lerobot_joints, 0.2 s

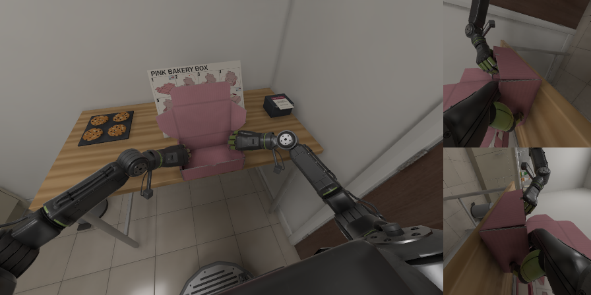R joints 15 37 -11 97 84 -51 -96, 543 -217 905, 71 16 -69, 4 96 26, 15, tips 15 32 122, 22 62 125, 4 61 127, -12 61 122, -28 56 109. L joints 53 32 -69 95 59 -37 -57, 547 14 890, 67 -11 -74, 15 99 -1, 3, tips 14 -37 123, 23 -55 125, 4 -55 125, -12 -55 121, -28 -55 109. Torso joints 454. Base. Head -17 48. Camera 98 -23 1421, 64 -19 -74, -29 -96 0
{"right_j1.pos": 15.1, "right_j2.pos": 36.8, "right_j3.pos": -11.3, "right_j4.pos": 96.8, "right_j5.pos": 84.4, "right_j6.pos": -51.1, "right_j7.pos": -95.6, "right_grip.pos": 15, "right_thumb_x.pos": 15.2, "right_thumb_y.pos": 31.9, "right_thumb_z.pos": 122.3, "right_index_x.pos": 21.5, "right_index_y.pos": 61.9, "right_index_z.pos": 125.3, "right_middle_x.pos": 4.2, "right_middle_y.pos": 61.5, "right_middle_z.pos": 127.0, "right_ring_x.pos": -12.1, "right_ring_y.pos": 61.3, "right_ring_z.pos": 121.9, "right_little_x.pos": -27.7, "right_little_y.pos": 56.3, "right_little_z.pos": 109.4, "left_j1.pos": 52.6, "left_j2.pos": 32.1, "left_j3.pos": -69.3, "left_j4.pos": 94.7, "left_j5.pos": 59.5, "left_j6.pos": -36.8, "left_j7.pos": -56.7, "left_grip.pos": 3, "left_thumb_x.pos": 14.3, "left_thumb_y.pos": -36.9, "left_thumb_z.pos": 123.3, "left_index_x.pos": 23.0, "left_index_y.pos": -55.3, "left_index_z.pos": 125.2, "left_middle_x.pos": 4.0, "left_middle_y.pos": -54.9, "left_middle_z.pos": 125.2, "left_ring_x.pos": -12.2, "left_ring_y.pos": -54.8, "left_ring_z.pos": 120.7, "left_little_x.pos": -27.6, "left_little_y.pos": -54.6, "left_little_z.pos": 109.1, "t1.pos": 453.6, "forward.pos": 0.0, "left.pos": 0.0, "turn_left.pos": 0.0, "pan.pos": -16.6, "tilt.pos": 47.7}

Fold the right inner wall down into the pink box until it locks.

{"right_j1.pos": 15.2, "right_j2.pos": 36.8, "right_j3.pos": -10.9, "right_j4.pos": 96.5, "right_j5.pos": 84.8, "right_j6.pos": -51.0, "right_j7.pos": -95.6, "right_grip.pos": 0, "right_thumb_x.pos": 15.2, "right_thumb_y.pos": 36.9, "right_thumb_z.pos": 124.3, "right_index_x.pos": 21.5, "right_index_y.pos": 54.9, "right_index_z.pos": 125.3, "right_middle_x.pos": 4.2, "right_middle_y.pos": 55.5, "right_middle_z.pos": 126.0, "right_ring_x.pos": -12.1, "right_ring_y.pos": 55.3, "right_ring_z.pos": 121.9, "right_little_x.pos": -27.7, "right_little_y.pos": 64.3, "right_little_z.pos": 109.4, "left_j1.pos": 52.1, "left_j2.pos": 32.5, "left_j3.pos": -69.5, "left_j4.pos": 94.5, "left_j5.pos": 59.7, "left_j6.pos": -36.1, "left_j7.pos": -57.4, "left_grip.pos": 0, "left_thumb_x.pos": 16.5, "left_thumb_y.pos": -69.9, "left_thumb_z.pos": 106.5, "left_index_x.pos": 20.0, "left_index_y.pos": -36.3, "left_index_z.pos": 116.2, "left_middle_x.pos": 4.8, "left_middle_y.pos": -45.1, "left_middle_z.pos": 119.9, "left_ring_x.pos": -11.6, "left_ring_y.pos": -51.3, "left_ring_z.pos": 119.6, "left_little_x.pos": -27.6, "left_little_y.pos": -52.6, "left_little_z.pos": 109.1, "t1.pos": 453.5, "forward.pos": 0.0, "left.pos": 0.0, "turn_left.pos": 0.0, "pan.pos": -16.6, "tilt.pos": 47.7}
